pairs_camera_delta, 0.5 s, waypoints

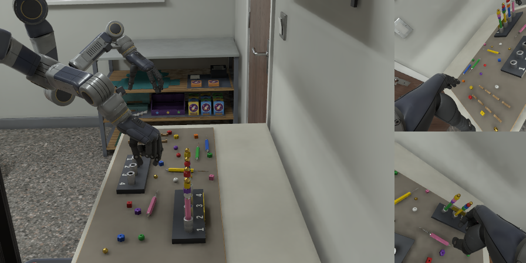R -135 80 1201, 3 92 39, 99 3 -13, 14, tips 15 26 125, 15 68 126, 7 44 74, -10 41 66, -21 39 60. L -202 -163 1662, 3 92 39, -93 -12 34, 96, tips 15 12 123, 21 -106 124, 4 -106 125, -13 -107 122, -28 -104 102. Base. Camera 1462, -3 -92 -39

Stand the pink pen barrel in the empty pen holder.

R: position x=+3 y=+97 z=+41 rotation rx=-0.1 ry=+0.0 rz=+0.1 thumb thumb_x=+0 thumb_y=-1 thumb_z=+0 index index_x=+0 index_y=+0 index_z=+0 middle middle_x=+0 middle_y=+0 middle_z=+0 ring ring_x=+0 ring_y=+0 ring_z=-1 little little_x=+0 little_y=+0 little_z=+0 | L: position x=+3 y=+97 z=+41 rotation rx=-0.1 ry=+0.0 rz=+0.1 | base forward=+0 left=+0 turn_left=+0.0
